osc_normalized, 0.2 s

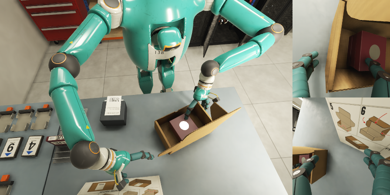R 620 -285 128, 19 48 -86, 28 -86 -42, 114, tips 0 -66 145, 12 65 146, -12 65 147. L 448 56 57, 39 -21 -90, 25 -91 32, 117, tips 0 69 145, 12 -65 147, -12 -65 146. Base. Camera 690 -252 717, -52 12 -85, 27 96 -3

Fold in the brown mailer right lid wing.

[0.085, 0.038, -0.004, 0.015, 0.025, 0.004, -0.81, 0.000, 0.000, 0.000, 0.000, 0.000, 0.000, 0.000, 0.000, 0.000, 0.000, 0.000, 0.000, 0.000, 0.000, 0.000, -0.62, 0.000, -0.010, 0.000, 0.000, 0.000, 0.000, 0.000, 0.000, 0.000, 0.000, 0.000, 0.000]
